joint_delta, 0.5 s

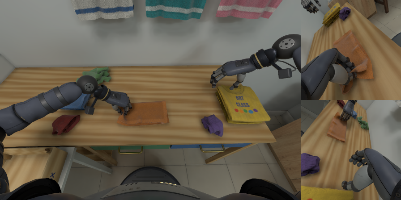R joints 77 72 -76 95 117 -70 -58, 495 -324 943, 0 0 -100, 24 97 0, 60, tips 15 9 124, 21 84 125, 4 84 125, -13 84 122, -28 87 109. L joints 49 52 -65 110 88 -59 -40, 434 132 812, -1 -1 -100, -7 100 -1, 3, tips 15 -34 125, 23 -51 126, 3 -52 125, -13 -48 122, -28 -49 110. Torso joints 653. Base. Head 0 54. Camera 123 0 1354, 58 0 -81, 0 -100 0

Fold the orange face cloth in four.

R500500500500500500500500t500500500i500500500m500500500r500500500l500499500 L593418463516417370654497t504467486i496517492m501509496r500501500l500499500 B500500500
